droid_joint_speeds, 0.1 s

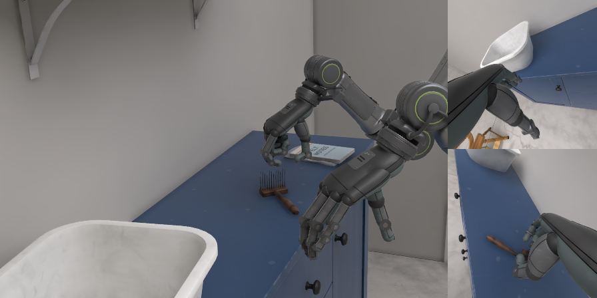R joints 29 3 107 6 -98 2, 673 -182 92, -1 1 -100, 99 17 -1, 20, tips 20 28 128, 20 81 129, 7 51 88, -12 48 78, -25 47 71. L joints 34 24 104 21 -98 14, 707 329 145, 0 0 -100, -100 0 0, 114, tips 18 13 147, 25 -124 148, 5 -124 149, -15 -125 145, -33 -123 122. Torso joints 744. Camera 1033 1193 608, -14 -94 -31, -98 17 -6

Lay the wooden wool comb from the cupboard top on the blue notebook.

[-0.05, -0.15, -0.06, -0.23, 0.21, 0.02, 0.83, 0.000, 0.000, 0.000, 0.000, 0.000, 0.000, 0.000, 0.012, -0.002, 0.000, 0.000, 0.011, 0.000, 0.000, 0.000, 0.00, 0.00, 0.00, 0.00, 0.00, 0.00, 0.00, 0.000, 0.000, 0.000, 0.000, 0.000, 0.000, 0.000, 0.000, 0.000, 0.000, 0.000, 0.000, 0.000, 0.000, 0.000, 0.000]
